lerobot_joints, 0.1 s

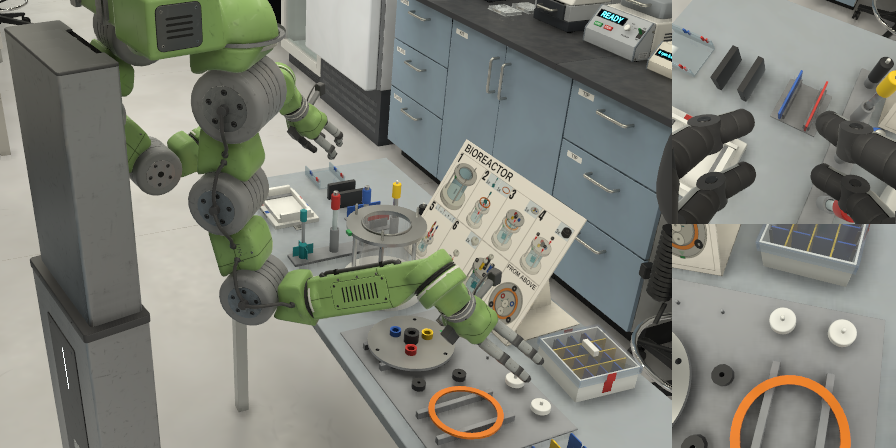R joints 52 -7 9 111 66 -107 74, 435 -436 151, 64 5 -77, 7 -100 0, 126, tips 18 -97 130, 18 96 133, -18 96 133, -18 -96 133. L joints -1 -33 59 93 18 -95 133, 540 232 246, 64 17 -75, 25 -97 0, 36, tips 18 26 147, 18 -26 146, -18 -26 146, -18 26 146. Torso joints 791. Base. Camera -481 -1223 1033, 51 71 -49, 82 -57 3
{"right_j1.pos": 52.3, "right_j2.pos": -7.4, "right_j3.pos": 9.4, "right_j4.pos": 110.8, "right_j5.pos": 66.5, "right_j6.pos": -107.1, "right_j7.pos": 74.2, "right_grip.pos": 100, "right_thumb_x.pos": 18.5, "right_thumb_y.pos": -97.1, "right_thumb_z.pos": 130.1, "right_index_x.pos": 18.4, "right_index_y.pos": 95.9, "right_index_z.pos": 132.7, "right_middle_x.pos": -18.4, "right_middle_y.pos": 95.9, "right_middle_z.pos": 132.7, "right_ring_x.pos": -18.4, "right_ring_y.pos": -95.9, "right_ring_z.pos": 132.7, "left_j1.pos": -1.4, "left_j2.pos": -32.7, "left_j3.pos": 58.8, "left_j4.pos": 93.4, "left_j5.pos": 18.0, "left_j6.pos": -95.4, "left_j7.pos": 132.8, "left_grip.pos": 28, "left_thumb_x.pos": 18.4, "left_thumb_y.pos": 26.0, "left_thumb_z.pos": 146.7, "left_index_x.pos": 18.4, "left_index_y.pos": -25.6, "left_index_z.pos": 146.5, "left_middle_x.pos": -18.4, "left_middle_y.pos": -25.6, "left_middle_z.pos": 146.5, "left_ring_x.pos": -18.4, "left_ring_y.pos": 25.6, "left_ring_z.pos": 146.5, "t1.pos": 791.2, "forward.pos": 0.0, "left.pos": 0.0, "turn_left.pos": 0.0}

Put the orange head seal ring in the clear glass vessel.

{"right_j1.pos": 53.8, "right_j2.pos": -8.1, "right_j3.pos": 7.4, "right_j4.pos": 109.1, "right_j5.pos": 65.3, "right_j6.pos": -103.1, "right_j7.pos": 68.7, "right_grip.pos": 100, "right_thumb_x.pos": 18.5, "right_thumb_y.pos": -85.4, "right_thumb_z.pos": 139.7, "right_index_x.pos": 18.4, "right_index_y.pos": 84.1, "right_index_z.pos": 140.6, "right_middle_x.pos": -18.4, "right_middle_y.pos": 84.1, "right_middle_z.pos": 140.6, "right_ring_x.pos": -18.4, "right_ring_y.pos": -84.1, "right_ring_z.pos": 140.6, "left_j1.pos": -1.4, "left_j2.pos": -32.8, "left_j3.pos": 58.8, "left_j4.pos": 93.5, "left_j5.pos": 18.0, "left_j6.pos": -95.4, "left_j7.pos": 132.8, "left_grip.pos": 28, "left_thumb_x.pos": 18.4, "left_thumb_y.pos": 25.6, "left_thumb_z.pos": 146.2, "left_index_x.pos": 18.4, "left_index_y.pos": -25.7, "left_index_z.pos": 146.1, "left_middle_x.pos": -18.4, "left_middle_y.pos": -25.7, "left_middle_z.pos": 146.1, "left_ring_x.pos": -18.4, "left_ring_y.pos": 25.7, "left_ring_z.pos": 146.1, "t1.pos": 791.2, "forward.pos": -0.1, "left.pos": 0.1, "turn_left.pos": 0.0}
